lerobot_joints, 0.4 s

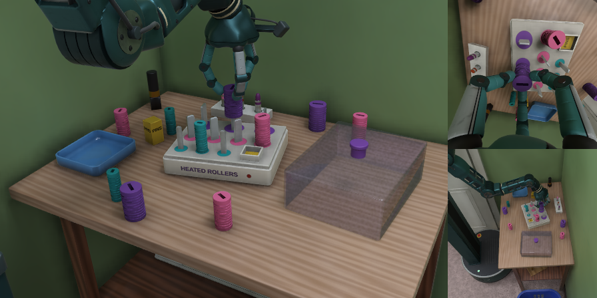R joints -1 20 83 -12 -64 -159, 560 -10 929, 1 2 -100, -95 31 0, 30, tips 0 -23 152, 20 11 152, -21 12 152. Torso joints 812. Camera -260 -420 1309, 77 41 -49, 44 -89 -5
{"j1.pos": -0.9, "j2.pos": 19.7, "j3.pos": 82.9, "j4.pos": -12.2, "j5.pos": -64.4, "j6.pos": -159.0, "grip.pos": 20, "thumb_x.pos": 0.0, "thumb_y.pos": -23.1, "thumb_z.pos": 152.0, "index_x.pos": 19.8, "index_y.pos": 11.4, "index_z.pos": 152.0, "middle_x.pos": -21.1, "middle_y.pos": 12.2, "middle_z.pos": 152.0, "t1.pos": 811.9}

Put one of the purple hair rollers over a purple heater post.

{"j1.pos": -0.9, "j2.pos": 19.6, "j3.pos": 81.0, "j4.pos": -12.5, "j5.pos": -62.4, "j6.pos": -158.4, "grip.pos": 11, "thumb_x.pos": 0.0, "thumb_y.pos": -12.4, "thumb_z.pos": 147.7, "index_x.pos": 7.8, "index_y.pos": 4.4, "index_z.pos": 147.0, "middle_x.pos": -8.1, "middle_y.pos": 3.2, "middle_z.pos": 146.0, "t1.pos": 811.9}
